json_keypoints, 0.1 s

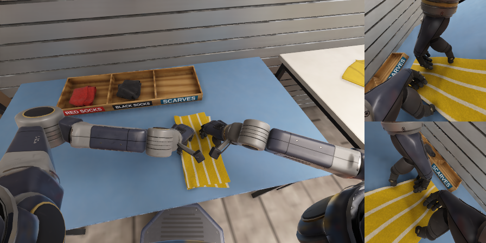R 393 -109 819, 1 0 -100, 82 57 1, 54, tips 15 12 125, 21 81 126, 4 82 126, -13 82 122, -28 83 109. L 378 -11 819, -1 0 -100, -88 48 1, 54, tips 15 -13 124, 21 -82 125, 4 -81 125, -12 -81 122, -28 -84 109. Base. Head 0 55. Camera 105 -1 1377, 57 0 -82, 0 -100 0
{"right": {"points": [392.2, -109.4, 939.2, 362.2, -130.3, 819.1, 423.4, -88.1, 819.4], "thumb": [15.0, 11.9, 124.6], "index": [21.0, 81.0, 125.5], "middle": [4.3, 81.5, 125.6], "ring": [-12.6, 81.9, 121.9], "little": [-27.8, 83.3, 109.1]}, "left": {"points": [379.0, -11.1, 938.9, 345.9, 6.7, 819.1, 410.7, -28.5, 818.7], "thumb": [15.0, -12.5, 124.4], "index": [21.4, -81.5, 125.0], "middle": [4.2, -81.0, 125.3], "ring": [-12.4, -81.4, 121.6], "little": [-27.7, -83.6, 109.5]}, "base": [0.0, 0.0, 0.000], "head": [-0.001, 0.961]}

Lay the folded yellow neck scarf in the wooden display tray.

{"right": {"points": [392.8, -110.2, 932.3, 361.8, -130.8, 812.3, 423.3, -89.1, 812.2], "thumb": [15.2, 11.9, 124.4], "index": [20.9, 80.8, 125.5], "middle": [4.3, 81.6, 125.5], "ring": [-12.6, 82.3, 121.9], "little": [-27.8, 83.5, 109.0]}, "left": {"points": [379.1, -11.6, 932.5, 346.4, 6.0, 812.6, 410.8, -29.1, 812.4], "thumb": [15.1, -12.5, 124.4], "index": [21.4, -81.7, 125.0], "middle": [4.3, -80.1, 125.2], "ring": [-12.3, -81.6, 121.6]}}
